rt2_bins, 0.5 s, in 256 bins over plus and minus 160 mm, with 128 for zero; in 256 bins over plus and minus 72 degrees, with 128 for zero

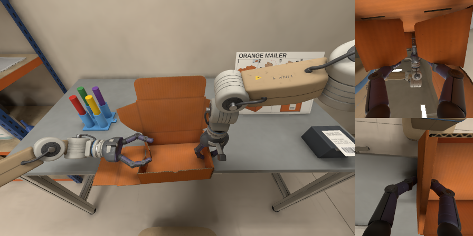R 390 -121 807, 0 0 -100, -4 100 0, 6, tips 0 1 144, 0 24 145. L 383 102 864, 3 -99 -11, 100 3 4, 59, tips 0 39 146, 0 -37 146. Base. Head 0 45. Camera 109 0 1298, 71 0 -71, 0 -100 0

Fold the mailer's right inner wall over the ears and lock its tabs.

0 128 128 128 128 128 128 158 128 103 130 128 136 129 128 128 128 128 128 128 128 128 128 128 128 128 128 128 128 128 128 128
